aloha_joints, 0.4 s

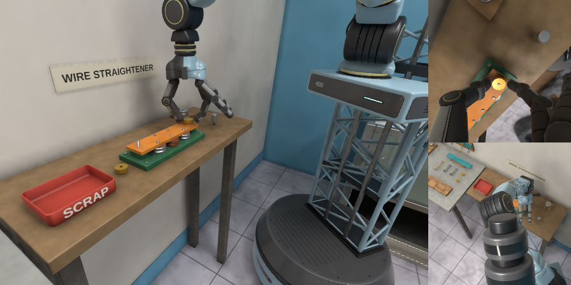R joints -30 42 -48 115 44 46 152, 634 -79 71, -4 1 -100, -96 29 4, 33, tips 0 -30 176, 30 124 157, 0 26 178, -30 125 157. Torso joints 483. Camera 785 585 307, -31 -85 -43, -95 32 4
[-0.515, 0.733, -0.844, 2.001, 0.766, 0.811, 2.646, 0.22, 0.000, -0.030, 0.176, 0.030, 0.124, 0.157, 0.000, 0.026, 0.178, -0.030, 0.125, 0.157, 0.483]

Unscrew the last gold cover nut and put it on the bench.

[-0.549, 0.766, -0.899, 2.002, 0.831, 0.841, 2.892, 0.06, 0.000, -0.023, 0.176, 0.030, 0.124, 0.157, 0.000, 0.019, 0.178, -0.030, 0.125, 0.157, 0.483]
